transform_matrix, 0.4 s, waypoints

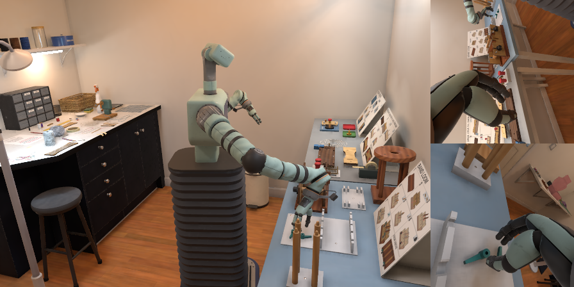R 402 -442 53, 0 0 -100, -76 -65 0, 30, tips 13 18 104, 20 60 105, 5 61 105. L 234 485 222, 50 18 -85, -37 93 -2, 23, tips 13 -22 105, 20 -57 106, 6 -57 105. Base. Camera 236 -1624 818, -13 94 -33, 99 11 -6
right matrix: 0.650 -0.760 -0.002 0.402 -0.760 -0.650 0.004 -0.442 -0.004 -0.001 -1.000 0.053; gripper: 0.030; thumb: 0.013 0.018 0.104; index: 0.020 0.060 0.105; middle: 0.005 0.061 0.105
left matrix: -0.780 -0.370 0.504 0.234 -0.325 0.929 0.178 0.485 -0.534 -0.025 -0.845 0.222; gripper: 0.023; thumb: 0.013 -0.022 0.105; index: 0.020 -0.057 0.106; middle: 0.006 -0.057 0.105
base: 0.000 0.000 0.000

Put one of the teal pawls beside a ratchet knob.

right matrix: 0.650 -0.760 -0.002 0.402 -0.760 -0.650 -0.001 -0.442 0.000 0.002 -1.000 0.020; gripper: 0.021; thumb: 0.013 0.023 0.104; index: 0.020 0.056 0.105; middle: 0.005 0.055 0.105
left matrix: -0.780 -0.370 0.505 0.234 -0.326 0.929 0.178 0.485 -0.535 -0.026 -0.845 0.222; thumb: 0.013 -0.021 0.105
